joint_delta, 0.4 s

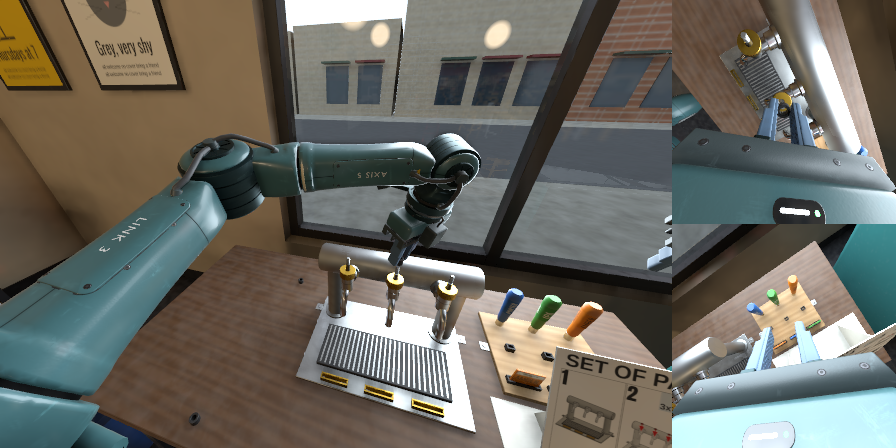R joints 125 72 -107 107 -101 84 54, 498 -404 380, 49 -18 -85, -34 -94 1, 31. L joints 105 5 -93 78 -88 99 121, 494 -4 321, 18 19 -96, 76 -65 1, 18. Torso joints 413. Base. Head 15 30. Camera 116 24 606, 83 23 -51, 26 -96 0

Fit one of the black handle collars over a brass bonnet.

L487503492509490488506491 B500500500
